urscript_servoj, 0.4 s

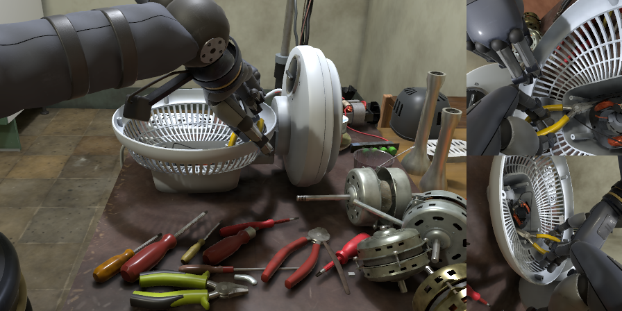R joints 86 24 -83 61 108 -53 -91, 718 -58 125, 61 9 -79, -27 96 -10, 60, tips 15 10 124, 24 84 125, 7 84 125, -10 40 66, -22 39 60. L joints 108 17 -125 75 -92 32 -172, 697 62 93, 28 24 -93, -63 78 2, 7, tips 16 -35 124, 23 -57 125, 7 -56 125, -10 -43 56, -22 -42 51. Torso joints 292. Camera 666 -646 396, 3 89 -45, 100 -2 2
servoj([1.5021, 0.4176, -1.4421, 1.0703, 1.8805, -0.9192, -1.5830]) # right
rq_move(97) # right
set_thumb([0.015, 0.010, 0.124]) # right
set_index([0.024, 0.084, 0.125]) # right
set_middle([0.007, 0.084, 0.125]) # right
set_ring([-0.010, 0.040, 0.066]) # right
set_little([-0.022, 0.039, 0.060]) # right
servoj([1.8891, 0.2970, -2.1864, 1.3090, -1.6095, 0.5548, -3.0005]) # left
rq_move(237) # left
set_thumb([0.016, -0.035, 0.124]) # left
set_index([0.023, -0.057, 0.125]) # left
set_middle([0.007, -0.056, 0.125]) # left
set_ring([-0.010, -0.043, 0.056]) # left
set_little([-0.022, -0.042, 0.051]) # left
set_torso([0.292])

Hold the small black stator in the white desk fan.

servoj([1.4990, 0.4180, -1.4490, 1.0702, 1.8846, -0.9113, -1.5873]) # right
rq_move(96) # right
set_thumb([0.015, 0.009, 0.124]) # right
set_middle([0.007, 0.085, 0.125]) # right
servoj([1.8896, 0.2961, -2.1879, 1.3080, -1.6065, 0.5537, -3.0013]) # left
rq_move(255) # left
set_thumb([0.015, -0.055, 0.117]) # left
set_index([0.021, -0.047, 0.121]) # left
set_middle([0.006, -0.050, 0.122]) # left
set_ring([-0.011, -0.043, 0.055]) # left
set_little([-0.021, -0.042, 0.051]) # left
set_torso([0.295])
